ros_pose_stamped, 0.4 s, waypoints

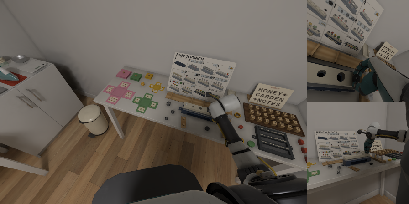R 440 -499 882, 0 0 -100, 64 -77 0, 19, tips 13 28 124, 25 61 125, 7 63 124, -9 41 58, -22 41 52. Base. Camera 69 -18 1517, 63 -10 -77, -17 -99 0
pose: {position: {x: 0.4403, y: -0.4989, z: 0.8817}, orientation: {x: -0.940, y: -0.342, z: -0.002, w: 0.002}}
gripper: {position: 0.0188}
thumb: {thumb_x: 0.0131, thumb_y: 0.0285, thumb_z: 0.1238}
index: {index_x: 0.0247, index_y: 0.0612, index_z: 0.1247}
middle: {middle_x: 0.0067, middle_y: 0.0632, middle_z: 0.1242}
ring: {ring_x: -0.0095, ring_y: 0.0407, ring_z: 0.0575}
little: {little_x: -0.0216, little_y: 0.0410, little_z: 0.0519}
base: {forward: 0.0000, left: 0.0000, turn_left: 0.000}

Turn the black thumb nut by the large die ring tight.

pose: {position: {x: 0.4407, y: -0.4989, z: 0.8821}, orientation: {x: -0.973, y: -0.229, z: -0.001, w: 0.000}}
gripper: {position: 0.0038}
thumb: {thumb_x: 0.0211, thumb_y: 0.0595, thumb_z: 0.1117}
index: {index_x: 0.0216, index_y: 0.0462, index_z: 0.1197}
middle: {middle_x: 0.0058, middle_y: 0.0498, middle_z: 0.1183}
ring: {ring_x: -0.0106, ring_y: 0.0424, ring_z: 0.0560}
little: {little_x: -0.0213, little_y: 0.0410, little_z: 0.0517}
